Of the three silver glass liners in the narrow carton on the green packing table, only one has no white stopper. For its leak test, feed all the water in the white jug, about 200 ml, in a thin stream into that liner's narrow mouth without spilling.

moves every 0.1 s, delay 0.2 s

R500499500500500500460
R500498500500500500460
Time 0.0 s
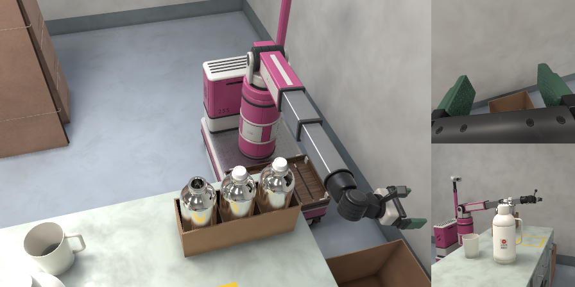C547 R644729403599516507507498400094e593726423

R499496501500501500460
R497488503501502500465
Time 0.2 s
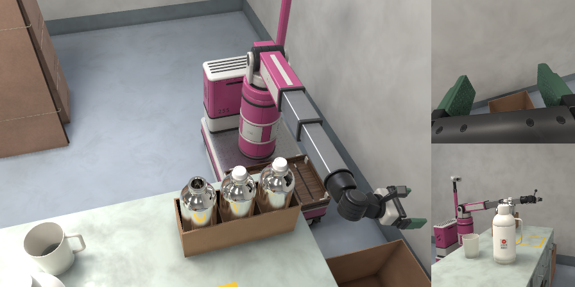C547 R644729403599516507507498400092e593726423

R494477506501504501500
R485466508502507502500
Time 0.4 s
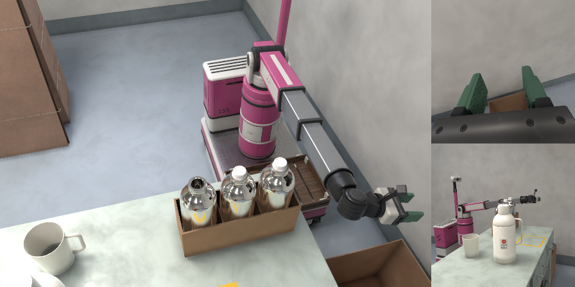C547 R643728403599516506506498400054e592725424

R474457509503510502500
R462456508504512502500
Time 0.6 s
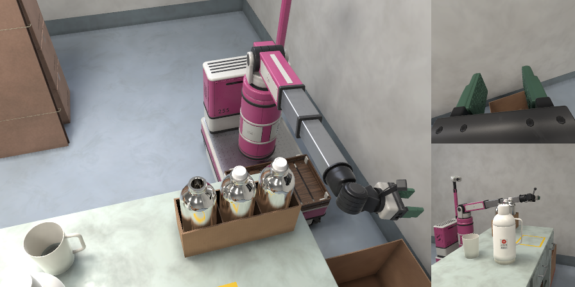C547 R642722404599517503503499400042e591721426

R452459505505514503500
R444466503505515503500
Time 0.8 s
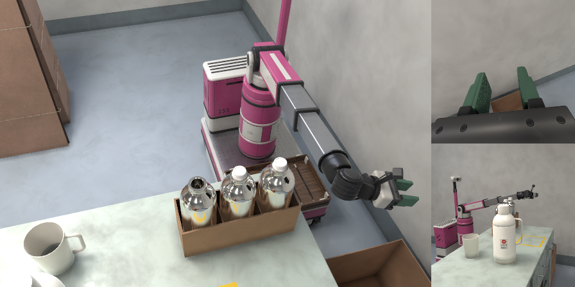C547 R633711406598519493493502400042e583709433

R439473501505516503500
R436480499504515502500
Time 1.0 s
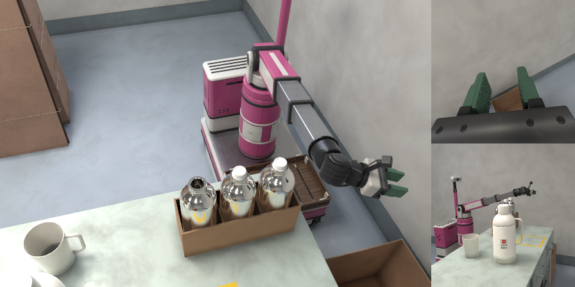C547 R622704407596522484482506402042e574701438

R435484497504515503500
R434488496505515503500
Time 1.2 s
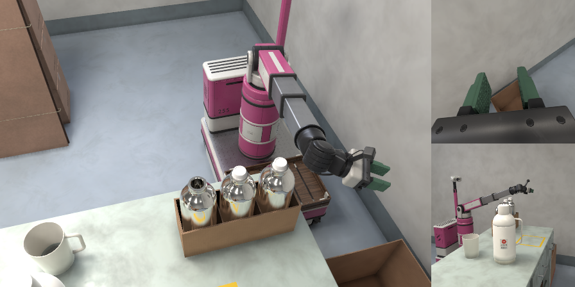C547 R608699407593524474471508405042e563696443

R433491496505515503500
R433494495504514503500
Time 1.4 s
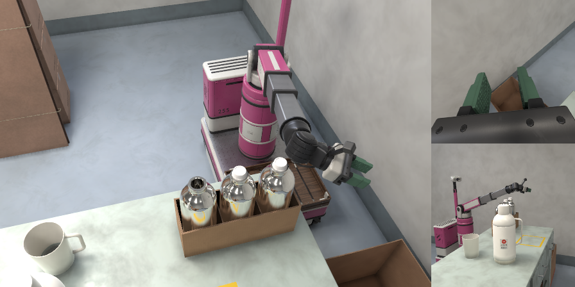C547 R598698407591526467463510408042e558695445

R433497494504514503500
R432499493504514503500
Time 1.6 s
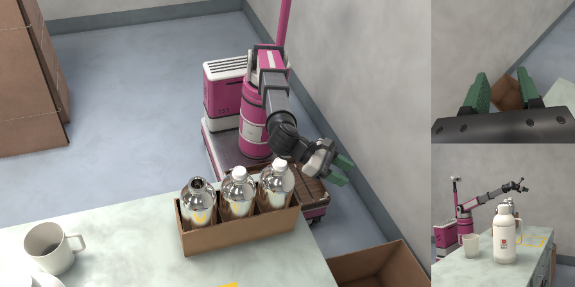C547 R580696406585530457451513414042e542690449

R432501493504514503500
R432502493504513503500
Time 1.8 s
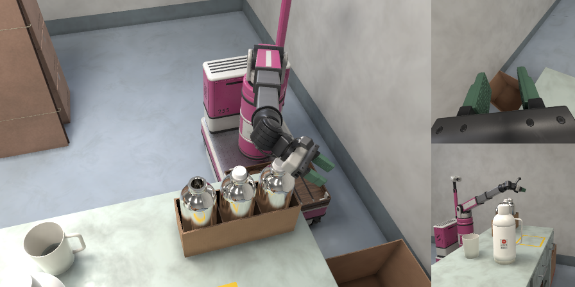C547 R570695405581532451445514418042e537690450

R433503493504513503500
R433505493504513503500
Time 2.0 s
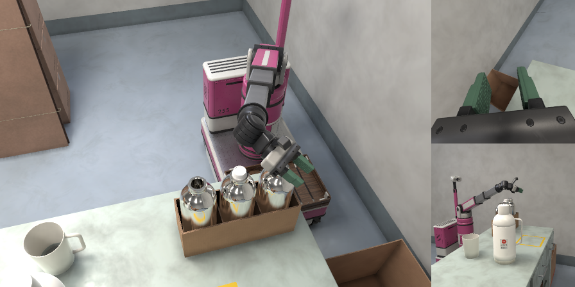C547 R556696403575535444437515424042e526688452

R433506493504513503500
R432507493504513503500
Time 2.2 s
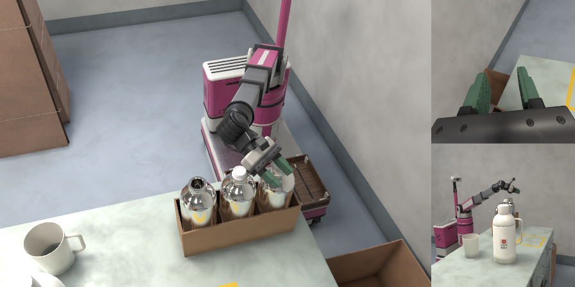C547 R538697402568539438428516432042e511687454

R432508493504513503500
R433509493504513503500
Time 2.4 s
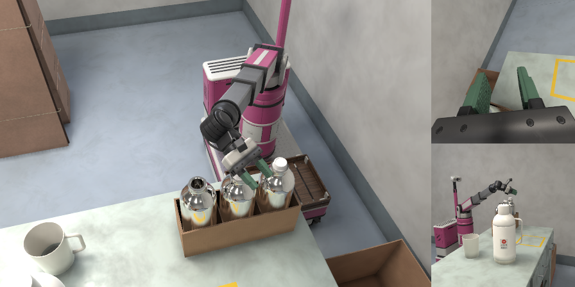C547 R527698401563541434423516438042e507687454

R434510493504513503500
R433511493504513503500
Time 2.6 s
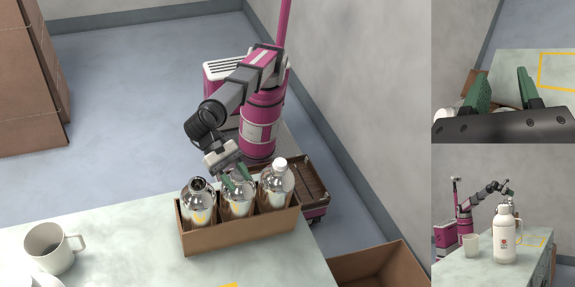C547 R509700399554545429416517448042e492688455

R433512493504512503500
R434513493504512502500
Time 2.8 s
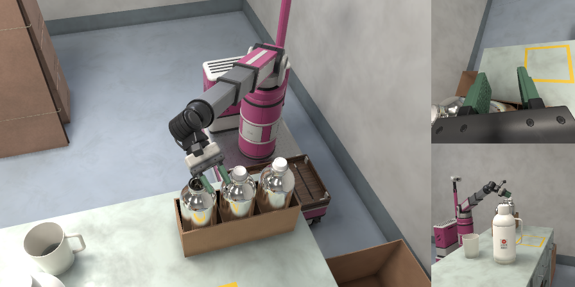C547 R495703398546548425412516456042e483688455

R434513493504512502500
R433514494504512503500
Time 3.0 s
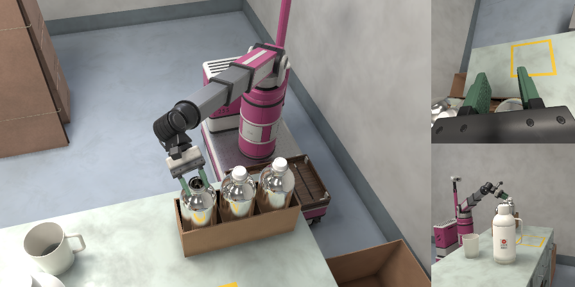C547 R481706397539551423408516464042e473690454

R434514494504512503500
R435515494504512503500
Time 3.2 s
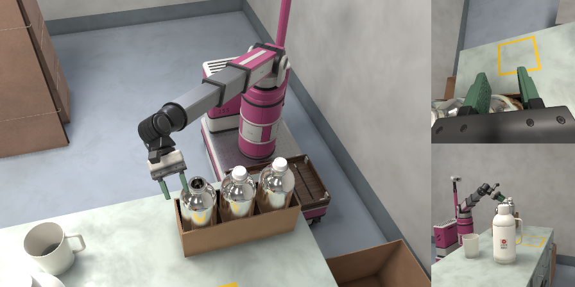C547 R467708395532554422405516472042e463691454

R435516494504512503500
R435517495503512503500
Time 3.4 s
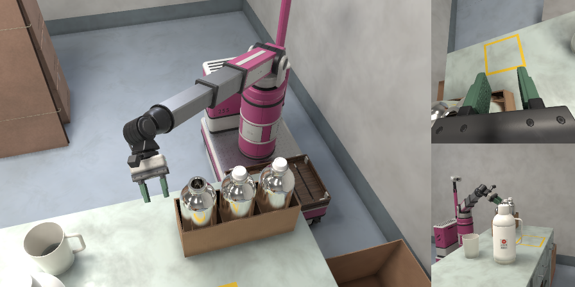C547 R453712394524556421403515481042e454692453

R435518495503512503500
R436519495504511503500
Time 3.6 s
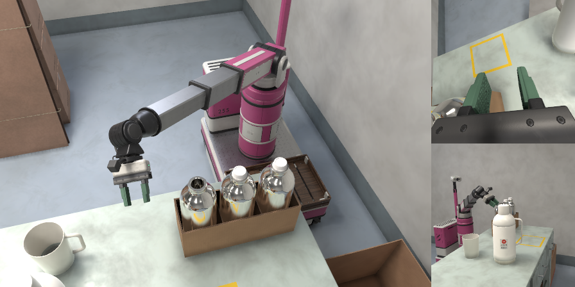C547 R439716393516559421401513490042e445695451

R435519496504511502500
R436519497503511502500
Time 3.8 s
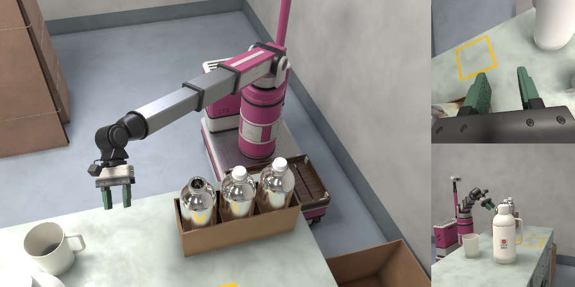C547 R426720392509561421401512498042e435697450

R436521497503511503500
R438523497504511503500
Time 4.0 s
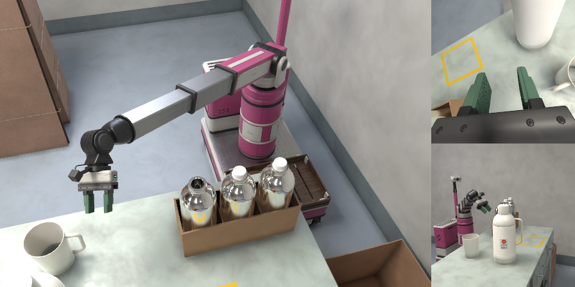C547 R412724392502563422401511506042e425700448

R438523498504511503500
R439525499503510502500
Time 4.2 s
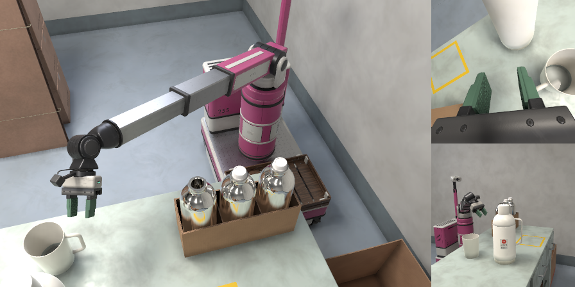C547 R399729391495565424401508514042e416704446

R439527500503510502500
R442528501503508502500
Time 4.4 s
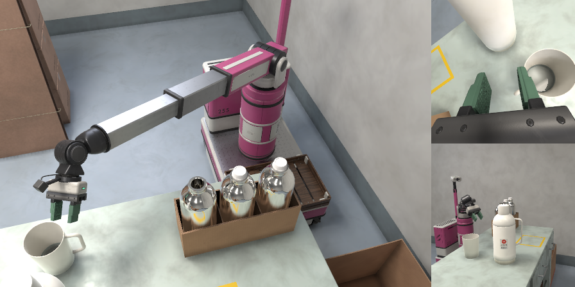C547 R385735391489566426402507521042e407708445

R446530503502506502500
R455527504
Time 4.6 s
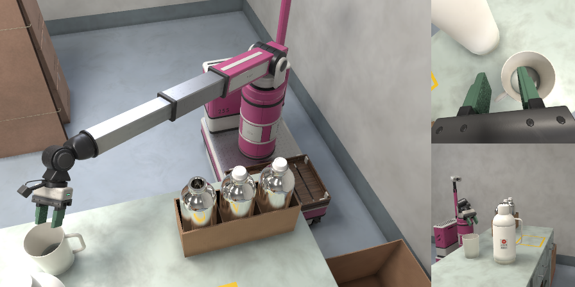C547 R376739390484567428404505526042e402710444

R467523504
R480516504500501500500
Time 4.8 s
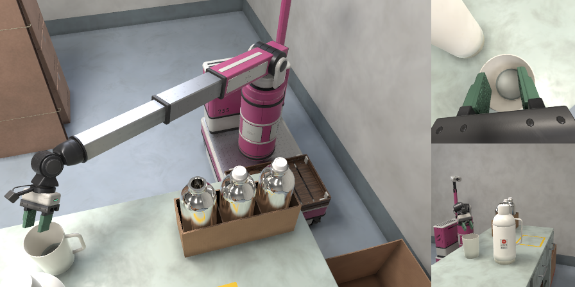C547 R363747391481568429405504530042e389718444

R490508503
R497502501
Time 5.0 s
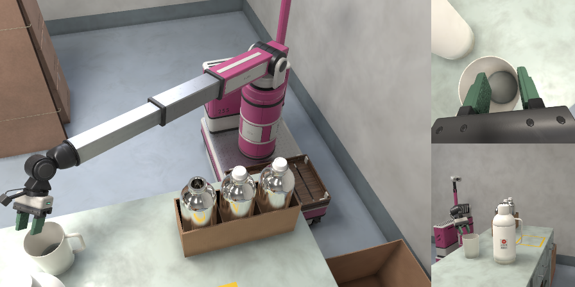C547 R358751392481568429405504530042e384722444

hold
hold
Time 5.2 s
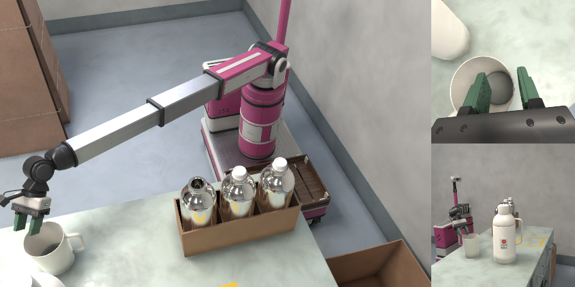C547 R357752393481568429405504530042e384723444

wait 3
R503497499
R503496499
hold
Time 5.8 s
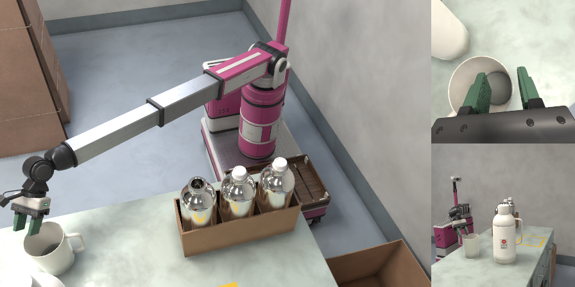C547 R356752393480568429405504530042e384723444

hold
hold
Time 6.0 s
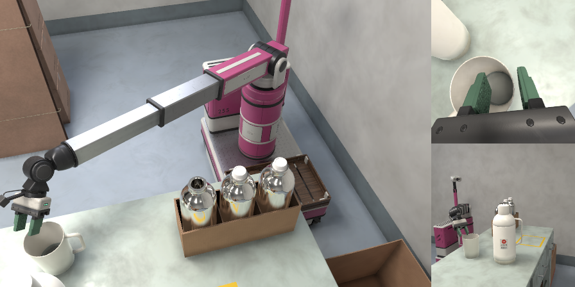C547 R357752392480568429405504530042e384723444

R498502498
R496506495
R495513494
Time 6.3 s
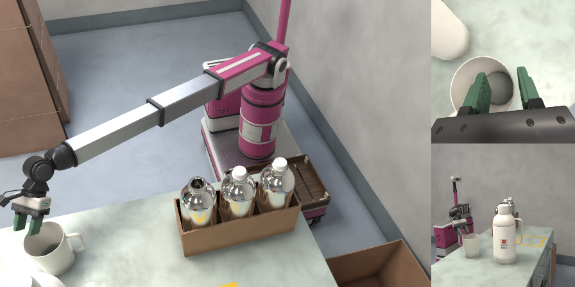C547 R357752392480568429405504530042e383723444

R497517495
R499518498
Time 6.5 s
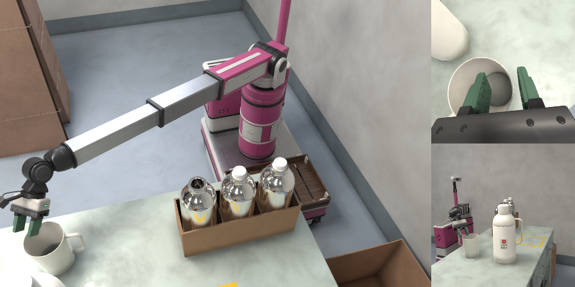C547 R356754391480568429405504530042e382725443

R500515499
R501509500
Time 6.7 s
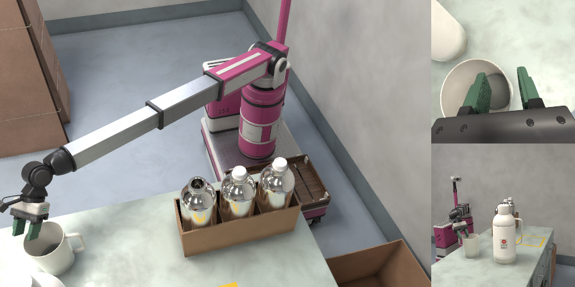C547 R355758390480568429405504530042e382729442

R501504500
hold
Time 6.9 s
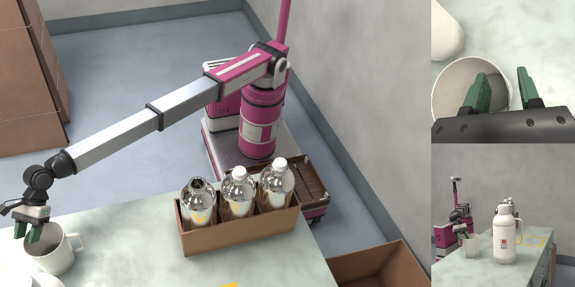C547 R355761390480568429405504530042e382732442

R501499500500500500460
R501499500500500500460
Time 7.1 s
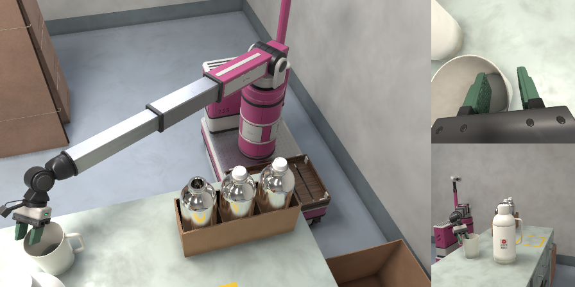C547 R355762390480568429405504530042e382732442

R501499500500500500460
hold
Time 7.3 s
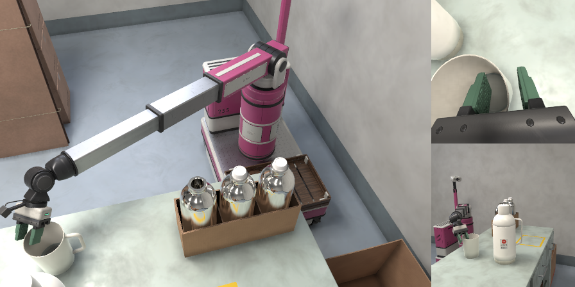C547 R355762390480568429405504530042e382732442

R501498500500500501488
hold
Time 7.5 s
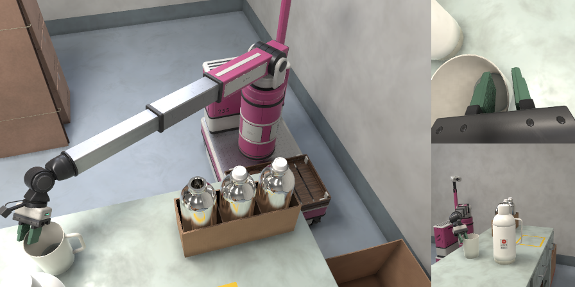C547 R355762390480568429405504530011e382732442

hold
R501498500500500500500
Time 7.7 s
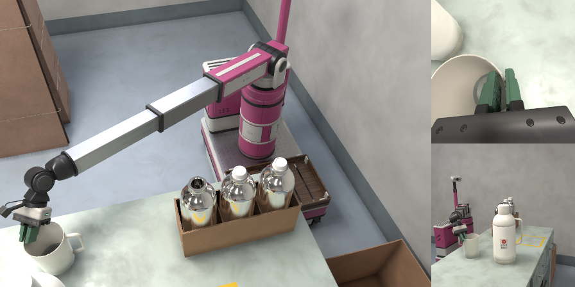C547 R355762390480568429405504530011e382732442

hold
R501498500
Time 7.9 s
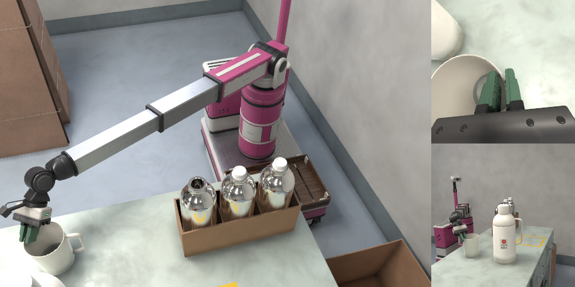C547 R355762390480568429405504530011e382732442

hold
hold
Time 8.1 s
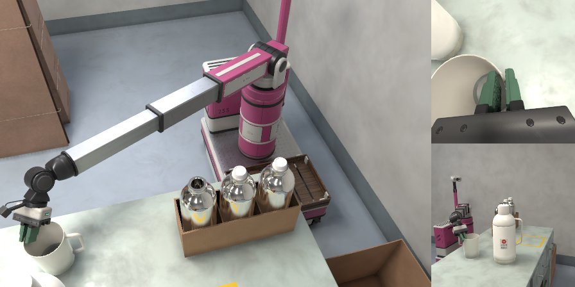C547 R355762390480568429405504530011e382732442

hold
hold
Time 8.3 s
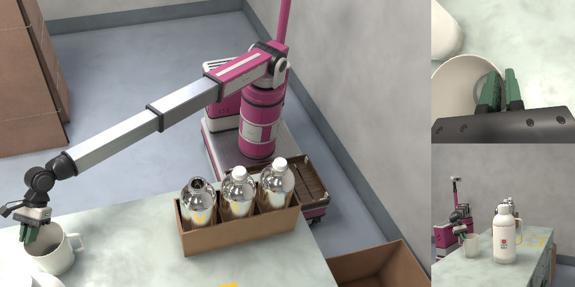C547 R355762390480568429405504530011e382732442

hold
R500498500
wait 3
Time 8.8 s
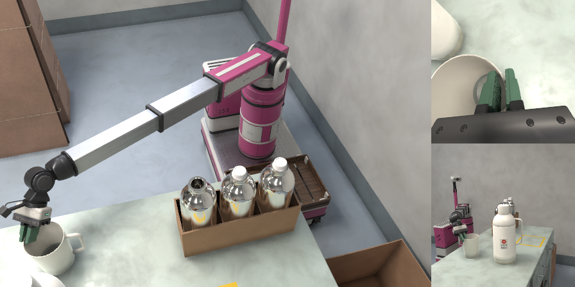C547 R355762390480568429405504530011e382732442

R501496500
R501492501
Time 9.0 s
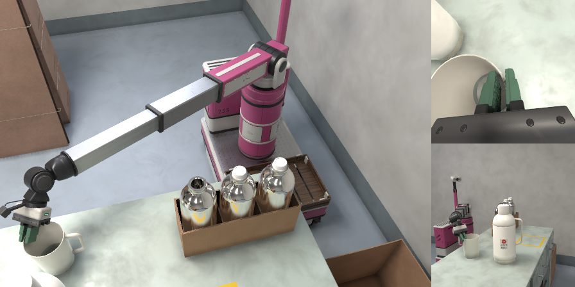C547 R355762390481568429405504530011e382732442

R504483502
R508474503
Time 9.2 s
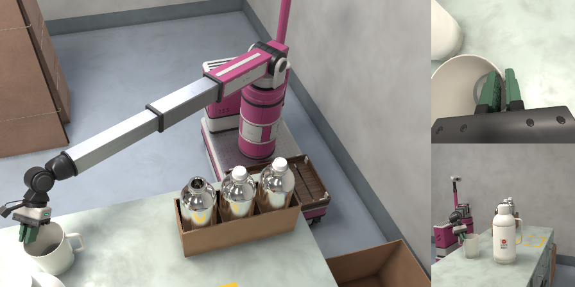C547 R354762390480568429405504530011e382731442

R515463506500500500500
R522457510501500501500
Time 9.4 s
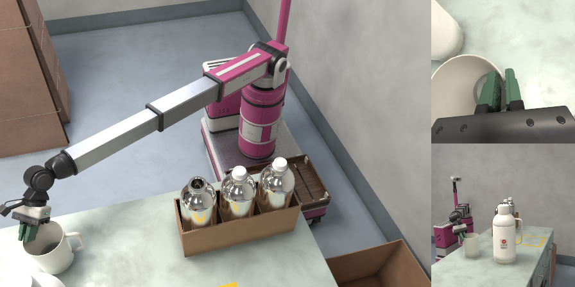C547 R355760391480568429405503530011e382730443

R530456512502500503500
R534457512503500506500
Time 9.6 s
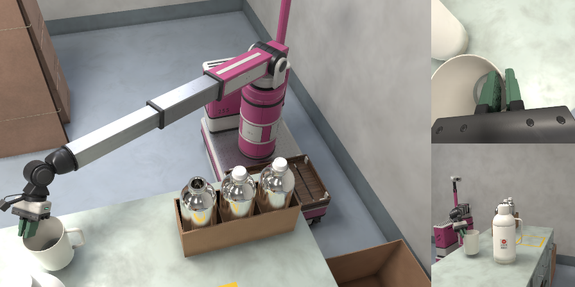C547 R358751392480568430405503530011e387720445

R538459513505500508500
R539460514505500509500
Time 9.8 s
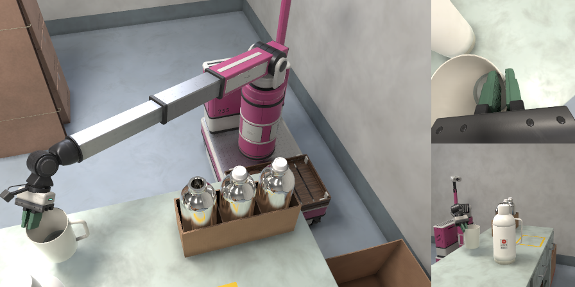C547 R363744394478569431405501530011e390715446

R542463514505500509500
R543465514505500509500
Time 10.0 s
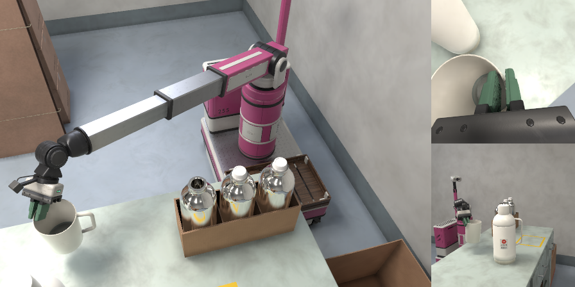C547 R370736397474570433405494530011e399708447

R544467513505500509500
R545468513506500510500
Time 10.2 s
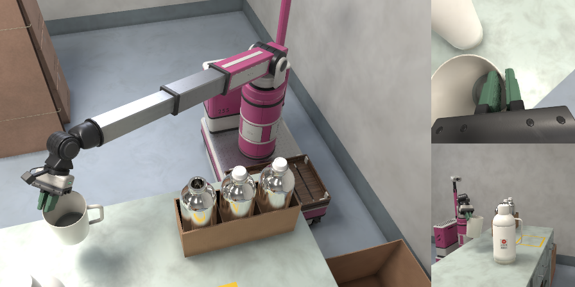C547 R381727401468571437406484530011e415698450

R545469514506500511500
R547469514506500511500
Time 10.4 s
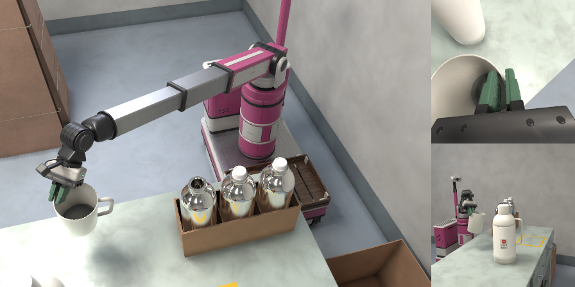C547 R390721403463571439407477529011e425692452

R547471513506500511500
R548472513506500511500
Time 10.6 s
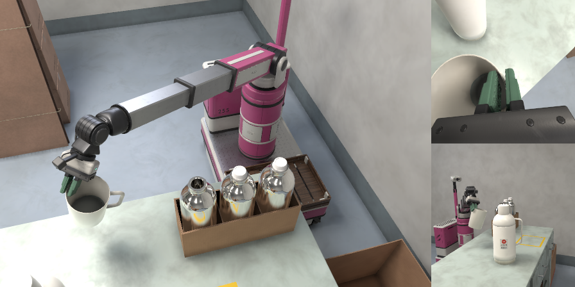C547 R399715406457570443410467528011e437687453

R549474512506500511500
R549474513507500511500
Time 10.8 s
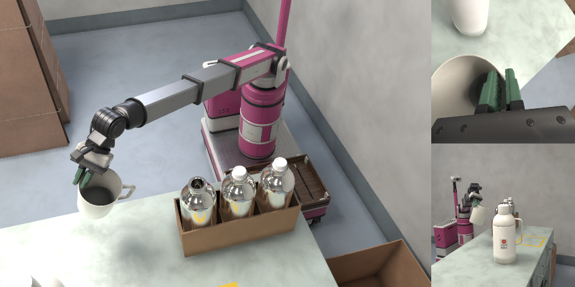C547 R406710408453569445412461526011e443685454

R550476512507500512500
R551476511507500512500
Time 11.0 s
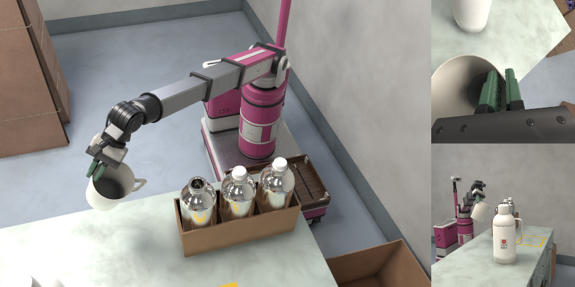C547 R416705411447568448415453524011e454681456

R551479510507500512500
R550480510507500513500
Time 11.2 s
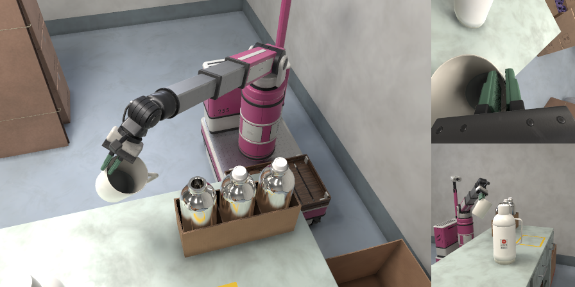C547 R429699414440565453421442521011e472677457

R548482509507500513500
R545485507507500512500
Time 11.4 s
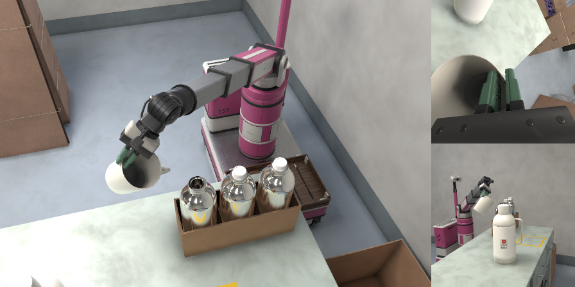C547 R437696416436563456425437519011e478676458

R540489503506500511500
R536491502505500510500
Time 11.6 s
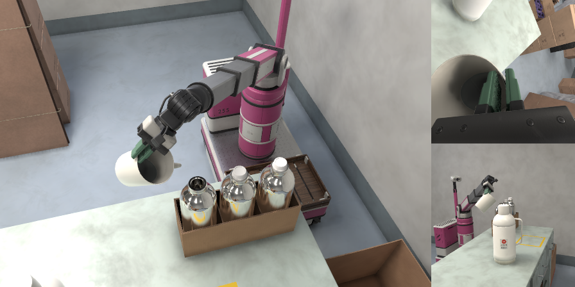C547 R449692418429558459433427514011e495675459

R529494500504500508500
R523496498504500506500
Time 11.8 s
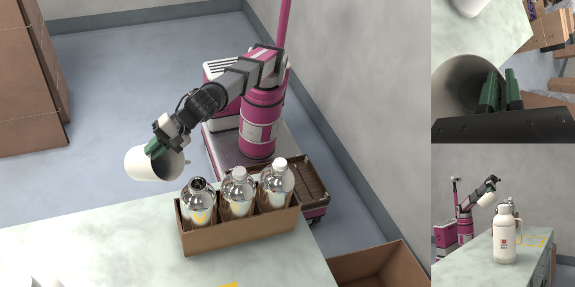C547 R455691419426555461437423512011e499675458

R516498497503500505500
R511499497502500504500
